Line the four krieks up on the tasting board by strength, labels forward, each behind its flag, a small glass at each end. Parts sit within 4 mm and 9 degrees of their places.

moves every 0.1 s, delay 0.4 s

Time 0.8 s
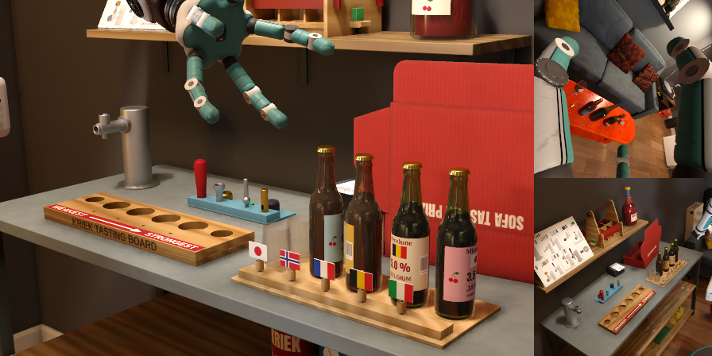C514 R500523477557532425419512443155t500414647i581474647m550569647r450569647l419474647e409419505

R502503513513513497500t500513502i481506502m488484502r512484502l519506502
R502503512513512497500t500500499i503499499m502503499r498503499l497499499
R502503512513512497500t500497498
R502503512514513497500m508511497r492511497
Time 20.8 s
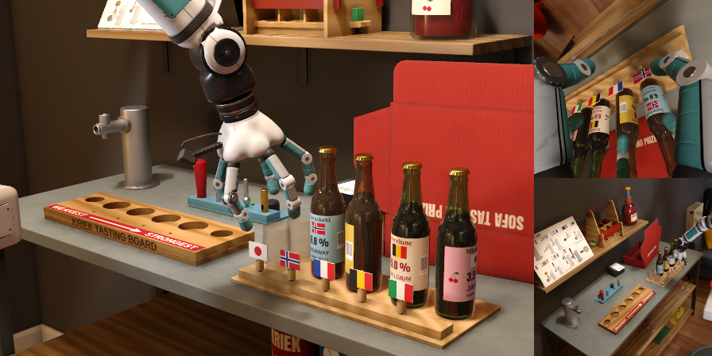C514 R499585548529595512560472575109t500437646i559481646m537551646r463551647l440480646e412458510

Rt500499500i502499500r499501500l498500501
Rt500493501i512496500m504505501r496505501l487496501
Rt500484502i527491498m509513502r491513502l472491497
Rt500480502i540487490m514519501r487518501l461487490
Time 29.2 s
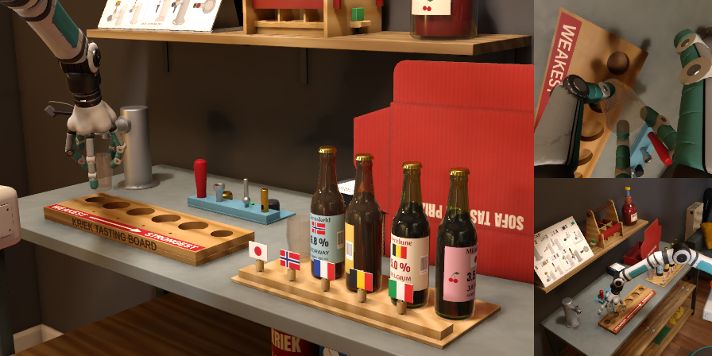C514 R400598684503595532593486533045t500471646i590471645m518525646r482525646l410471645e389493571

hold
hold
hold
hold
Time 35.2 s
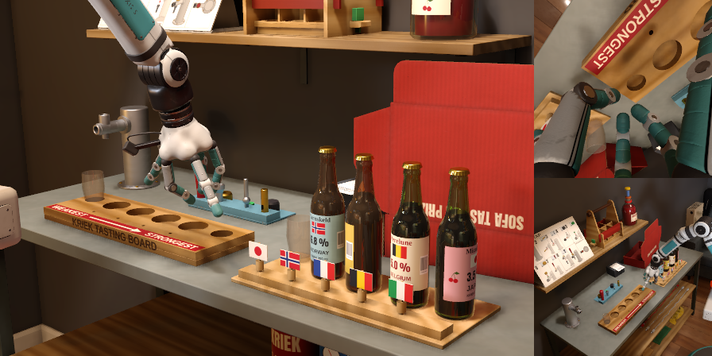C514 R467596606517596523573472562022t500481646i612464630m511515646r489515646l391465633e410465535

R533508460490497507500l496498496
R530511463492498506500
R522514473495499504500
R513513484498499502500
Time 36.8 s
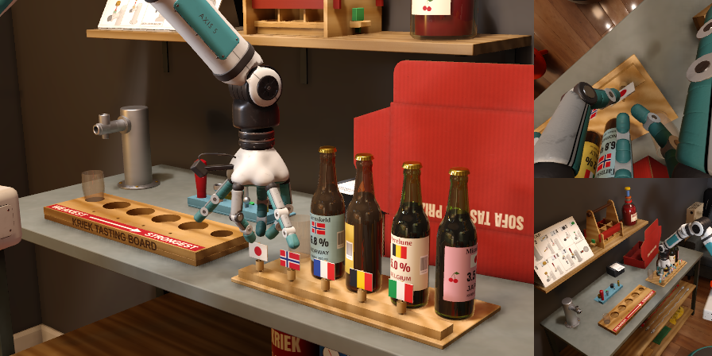C514 R494606574500600500568500574022t500481646i612464630m511515646r489515646l387463629e431475530

R499522500l498499498
R499524500t500501500m499499500r501499500
R499522499t500505500m497496500r503496500
R500517499l499500499
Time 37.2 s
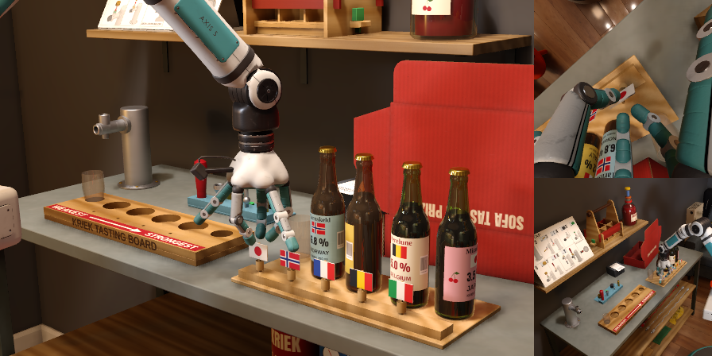C514 R493608574500600500568500574022t500481646i612464630m511515646r489515646l389464631e431476531

R500509499t500505500m497496500r503496500
Rt500505500m497496500r503496500
Rt500505500m497496500r503496500
Rt500502499m499498499r501498499
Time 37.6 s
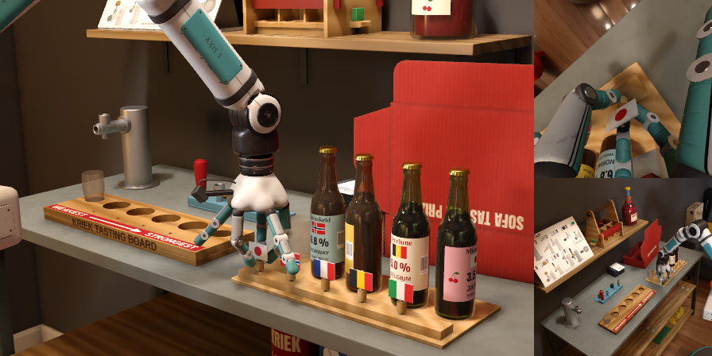C514 R493617574500600500568500574017t500483647i612464630m510513647r490514647l387463629e435481534

Rt500506496i499500501m496495496r504495496l501500500
Rt500510493i495501504m494492493r506492493l504501503
R499497499t500511493i492502506l507502505
R499486499t500510494i493502506l506502505
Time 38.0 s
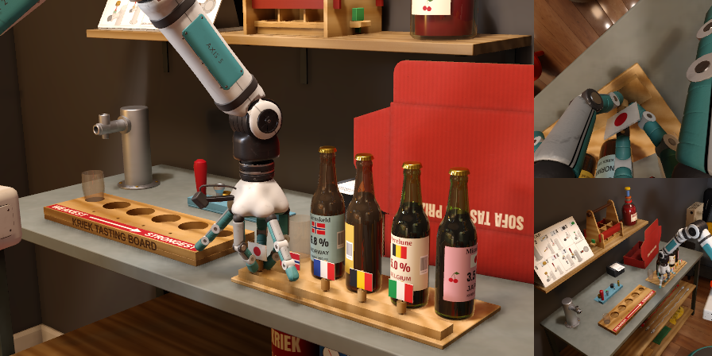C514 R493619574500600500568500574011t500487648i612464630m508511648r492511648l389464631e436482534

R499476500i494502505l503501503
R496471503i494502504l501500501
R490473508501500498500i495502504l501500501
R480479519504500495500
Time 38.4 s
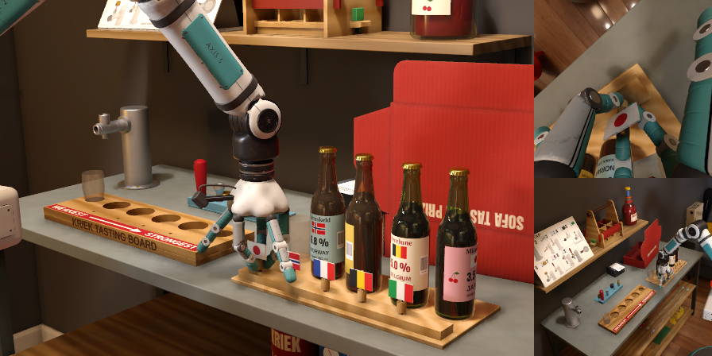C514 R493618574500600500568500574009t500488646i606465635m507510646r493510646l397467638e436482534

R470486528506500493500i495502503
R463492533508500492500i499501501
R461496536510499491500
R461498537511499492500i499500500
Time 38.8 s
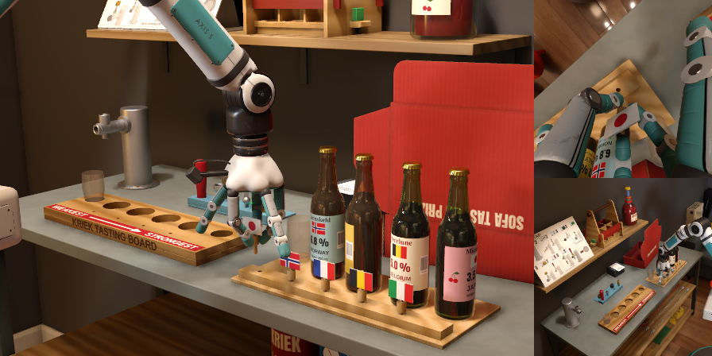C514 R491607577502600502568497574009t500488646i601467639m507510646r493510646l399467639e430476532

R461498536511500494500i500499500
R462498536509500497500
R462499537507499499500i499500501
R462500537505499501500i501500500
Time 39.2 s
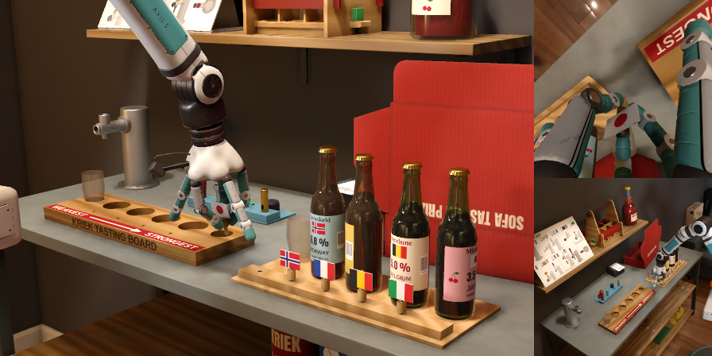C514 R475604592514598514566480573009t500488646i599468640m507510646r493510646l401468641e419469533

R462500537503499502500
R462499537502499503500
R462499537502498503500
R463499537503498503500
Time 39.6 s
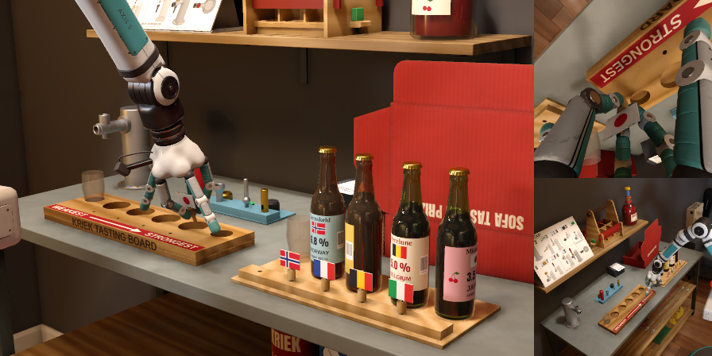C514 R459604608518595526565469570009t500488646i598468641m507510646r493510646l401468641e410467537

R463499537503499503500
R462499537500499504500
R463499537498499505500
R463499537494499505500
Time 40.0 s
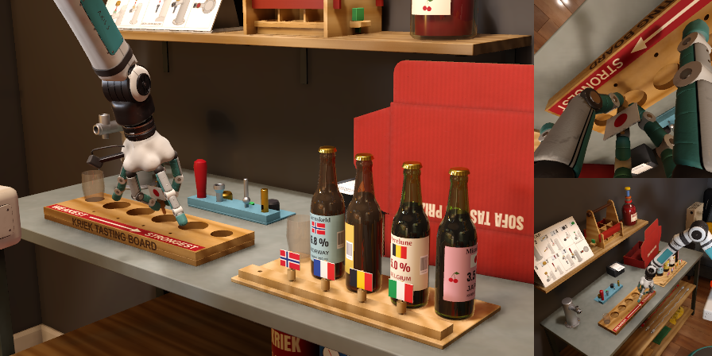C514 R442604624515595528564469570009t500488646i598468641m507510646r493510646l401468641e404469544

R463499538491499506500
R463500538489499506500
R463502538488500505500
R464504537488500504500
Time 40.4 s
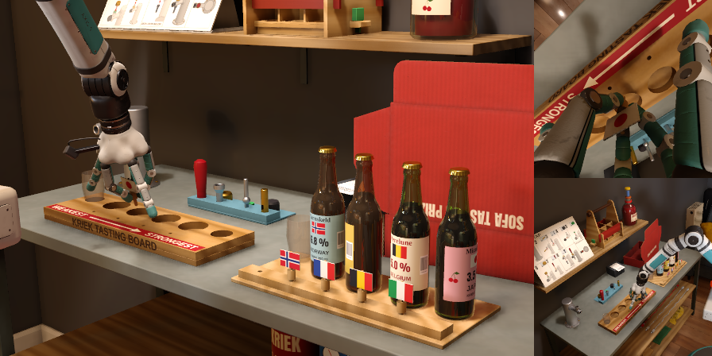C514 R426604640509596527565474571009t500488646i598468641m507510646r493510646l401468641e399473551

R467507533489500503500
R477511523493500502500
R487512513497500501500
R494507505
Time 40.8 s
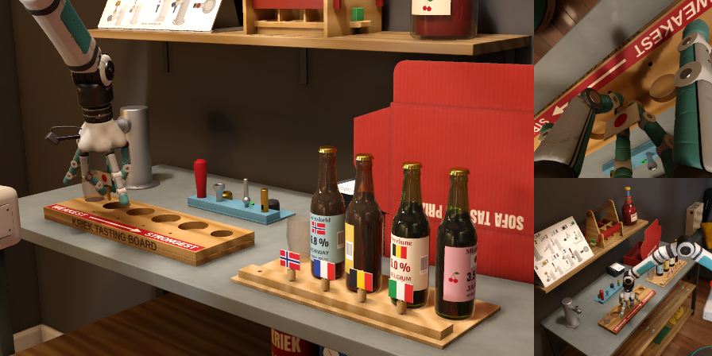C514 R409605657502599510566491574009t500488646i598468641m507510646r493510646l401468641e393485564

hold
hold
R501499499
R501500499
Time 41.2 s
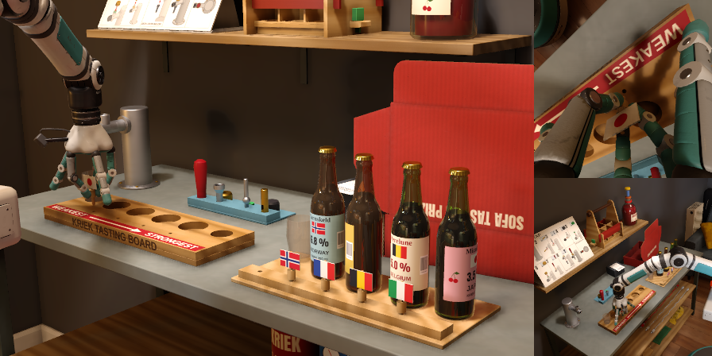C514 R400610665500600500566500575009t500488646i598468641m507510646r493510646l401468641e390500574

R502503499
R503506498
R502507498
R501506498
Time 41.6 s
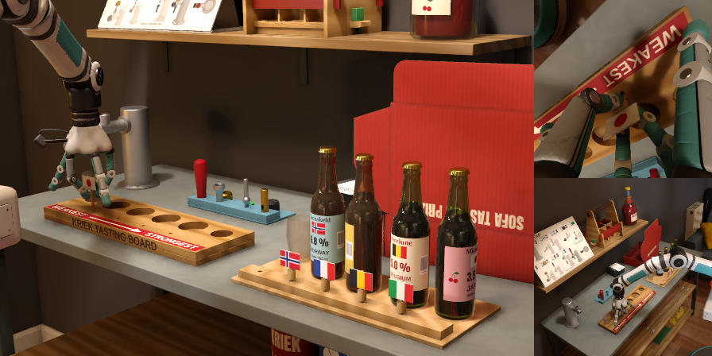C514 R400610666500600500566500575009t500488646i598468641m507510646r493510646l401468641e389501575

R500504499
R500503499
hold
hold
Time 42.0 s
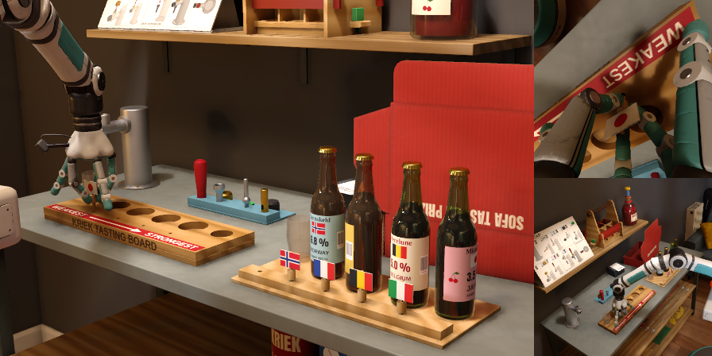C514 R400613665500600500566500575009t500488646i598468641m507510646r493510646l401468641e390502575

hold
hold
hold
R501499498
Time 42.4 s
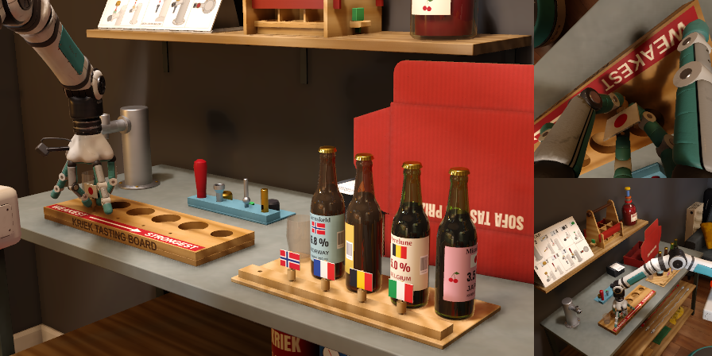C514 R400615665500600500566500575009t500488646i598468641m507510646r493510646l401468641e390503576

R502498498
hold
Rm494494495r506494495l499500499
hold
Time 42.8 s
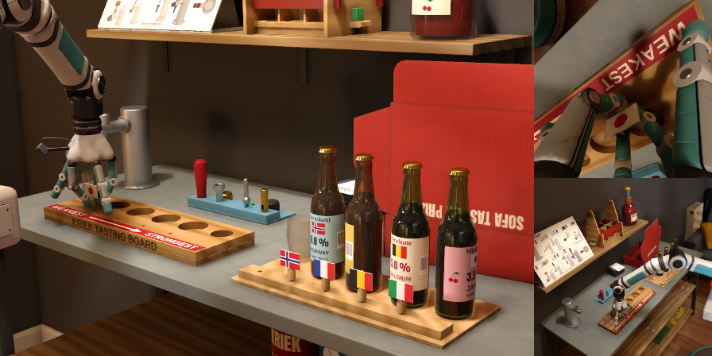C514 R400615665500600500566500575009t500488646i598468641m507510646r493510646l401468641e390503576

R500500498
R500502498
R501505499t500507496m495495497r504494497l497499498
R501507499t500502499i501500500m498498499r501498499l498499499
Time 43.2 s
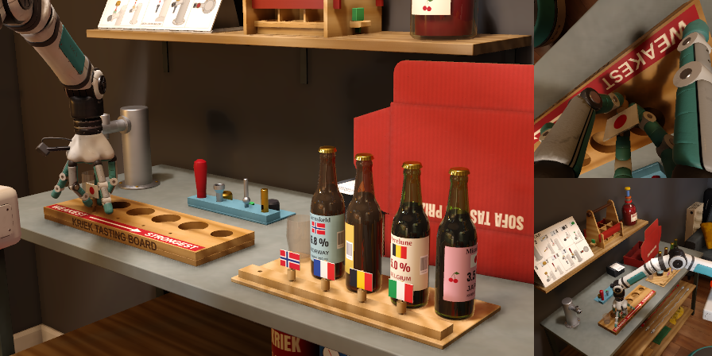C514 R401615665500600500566500575009t500488646i598468641m508510646r493511646l402468641e390503576

R501506499t500499500m500501500r500501500l499500499
R500503499r500501500
Rt500499500m500501500r499501500
Ri499500501m501501500
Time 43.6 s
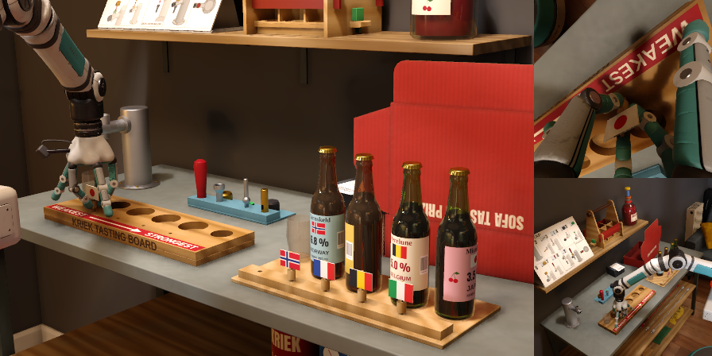C514 R401616665500600500566500575010t500488646i598468641m508511646r493511646l404469643e390503576

Rt500497500i501500500m502503500r497503500l497499499
Rt500497500i501499499r498503500
Ri502499498m501502500l497499498
Ri506498496m501501500r499501500l494498496
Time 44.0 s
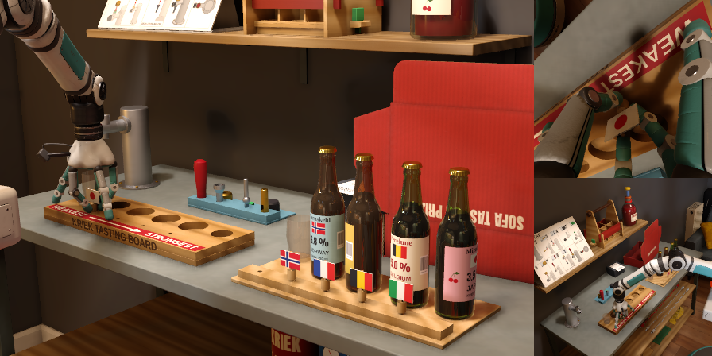C514 R401618665500600500566500575013t500486646i598468641m508512646r492512646l404469642e390505577

Ri505498496
hold
Ri505499496l497499497
R501496498t500499500i505499497l497499498
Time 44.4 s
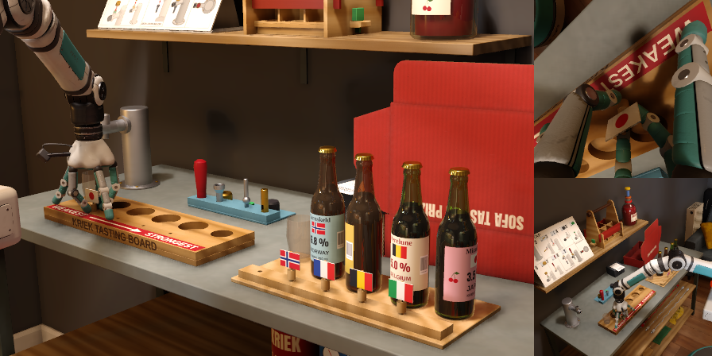C514 R401618665500600500566500575019t500483646i597468642m510514646r490514646l401468641e390505577

R501484498i511497491l495498496
R501472498t500499500i509497493r499501500l496498496
R503466496t500499500m501501500l496499497
R508467491i507498494l494498495
